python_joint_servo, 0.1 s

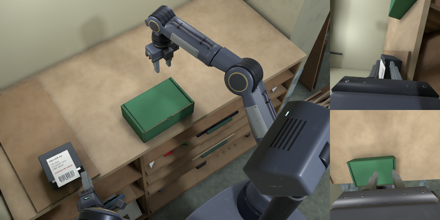R joints -15 52 5 36 -23 98 16, 616 -124 197, 0 0 -100, 0 -100 0, 40. L joints 33 20 -13 137 -63 -68 -79, 443 308 95, 95 -27 -15, -18 -8 -98, 28. Torso joints 425. Base. Camera -108 377 1239, 45 -32 -83, -58 -81 -1
right.servo_j([-0.261, 0.904, 0.084, 0.625, -0.406, 1.716, 0.274])
right.gripper.move(0.040)
left.servo_j([0.569, 0.343, -0.226, 2.393, -1.107, -1.188, -1.370])
left.gripper.move(0.028)
torso.move(0.425)
base.move(0.000, 0.000, 0.000)

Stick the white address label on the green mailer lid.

right.servo_j([-0.261, 0.904, 0.084, 0.624, -0.406, 1.717, 0.274])
left.servo_j([0.616, 0.399, -0.249, 2.390, -1.002, -1.312, -1.524])
